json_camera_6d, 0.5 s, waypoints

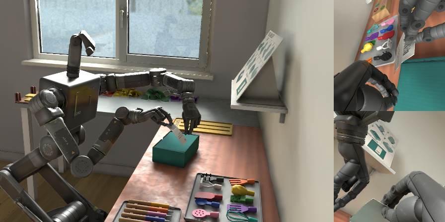R 13 59 1591, 79 61 -13, 51 -75 -42, 0, tips 15 40 124, 24 50 125, 6 52 125, -10 43 56, -22 42 51. L 96 99 1667, -5 95 30, -26 -31 91, 0, tips 15 -41 124, 23 -50 125, 6 -50 125, -10 -41 61, -21 -40 55. Base. Camera 731, 4 -95 -30
{"right": {"position": [0.013, 0.059, 1.591], "rotation": [0.350, -0.266, 0.898, 0.510, -0.750, -0.421], "gripper": 0.000, "thumb": [0.015, 0.040, 0.124], "index": [0.024, 0.050, 0.125], "middle": [0.006, 0.052, 0.125], "ring": [-0.010, 0.043, 0.056], "little": [-0.022, 0.042, 0.051]}, "left": {"position": [0.096, 0.099, 1.667], "rotation": [-0.964, 0.033, -0.265, -0.262, -0.307, 0.915], "gripper": 0.000, "thumb": [0.015, -0.041, 0.124], "index": [0.023, -0.050, 0.125], "middle": [0.006, -0.050, 0.125], "ring": [-0.010, -0.041, 0.061], "little": [-0.021, -0.040, 0.055]}, "base": [0.000, 0.000, 0.000]}

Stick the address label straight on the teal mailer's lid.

{"right": {"position": [0.013, 0.059, 1.590], "rotation": [0.350, -0.267, 0.898, 0.510, -0.750, -0.422], "gripper": 0.000, "thumb": [0.016, 0.051, 0.120], "index": [0.022, 0.045, 0.123], "middle": [0.006, 0.045, 0.122], "ring": [-0.011, 0.042, 0.056], "little": [-0.021, 0.042, 0.051]}, "left": {"position": [0.096, 0.099, 1.666], "rotation": [-0.964, 0.035, -0.264, -0.261, -0.309, 0.914], "gripper": 0.000, "thumb": [0.015, -0.045, 0.123], "index": [0.023, -0.048, 0.124], "middle": [0.006, -0.049, 0.124], "ring": [-0.010, -0.041, 0.061], "little": [-0.021, -0.040, 0.055]}, "base": [-0.013, 0.077, 0.023]}
